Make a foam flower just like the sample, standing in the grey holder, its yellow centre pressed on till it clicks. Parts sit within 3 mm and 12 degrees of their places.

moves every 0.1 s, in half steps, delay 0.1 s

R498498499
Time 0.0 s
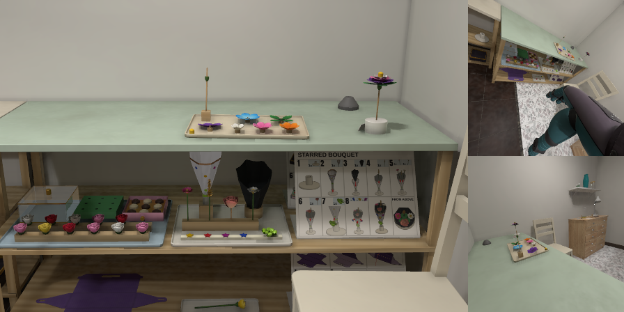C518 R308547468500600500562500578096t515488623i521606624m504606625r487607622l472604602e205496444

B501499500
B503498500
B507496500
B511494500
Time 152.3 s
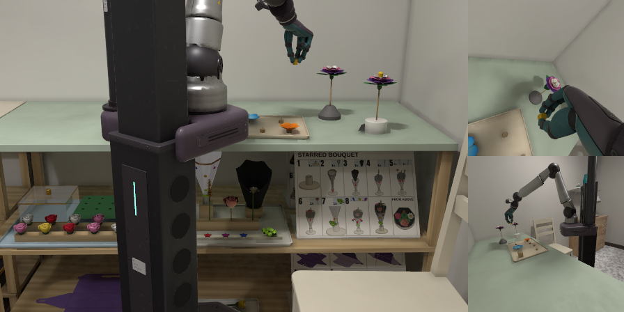C518 R554555693500600499577501564008t515536624i524558625m506558625r490543556l478541551e486464607

R625476555503480499500
R627484556503482499500
R626492558502482501500
R623504556502484501500
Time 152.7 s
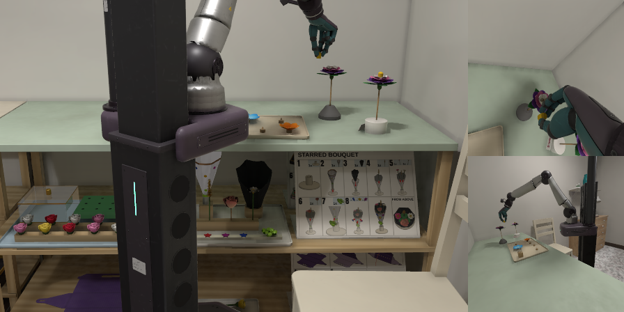C518 R575551702500600499569500572008t515536624i524558625m506558625r490543556l478541551e502471614

R617512553502486501500
R602520543503490499500
R583524535503492499500
R559522525
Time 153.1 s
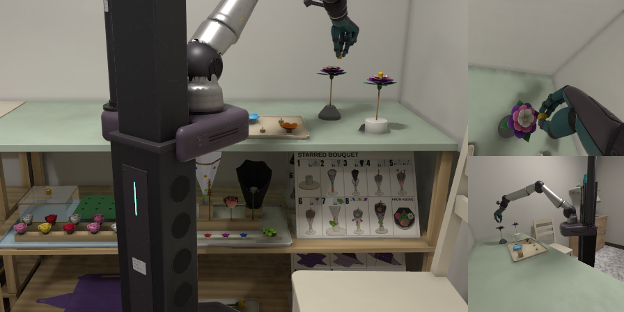C518 R594553711500600500563501577008t515536624i524558625m506558625r490543556l478541551e519484622

R539518517
R520510509
hold
hold
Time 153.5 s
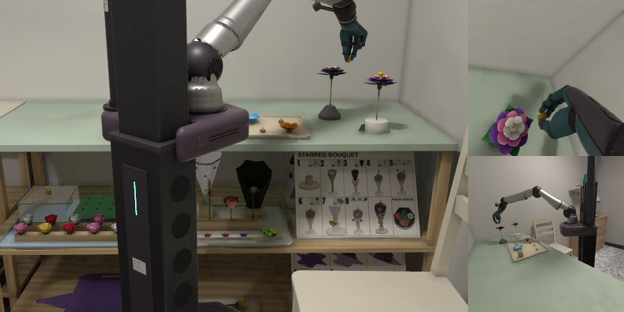C518 R600556714500600500562500579008t515536624i524558625m506558625r490543556l478541551e526493625

hold
R487500496
R470500495
R451500495
R439500493
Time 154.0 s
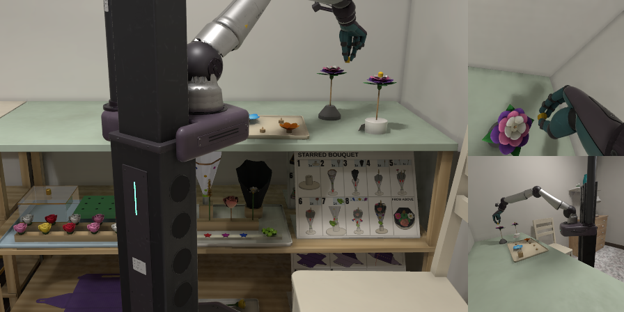C518 R599557714500600500562500578008t515536624i524558625m506558625r490543556l478541551e525492625

R441502494
R448504492
R462506494
R475508494
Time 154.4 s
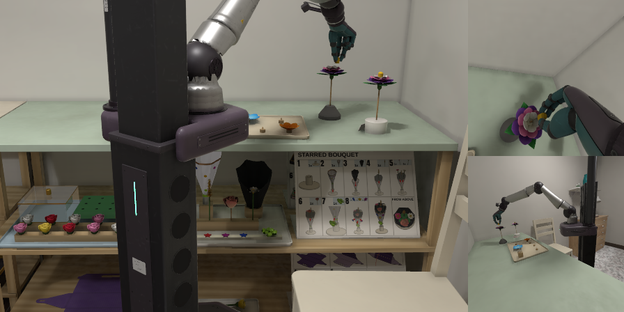C518 R590557714500600501562499578008t515536624i524558625m506558625r490543556l478541551e519486623

R487508496
R492508498
hold
R499502497
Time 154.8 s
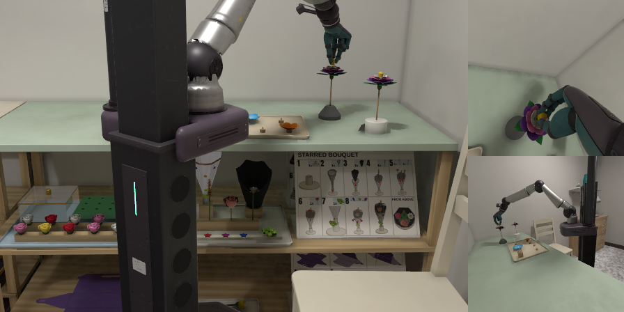C518 R586559713500600500562499578008t515536624i524558625m506558625r490543556l478541551e517484623

hold
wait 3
R499498496
Rt501514495i498492496
hold
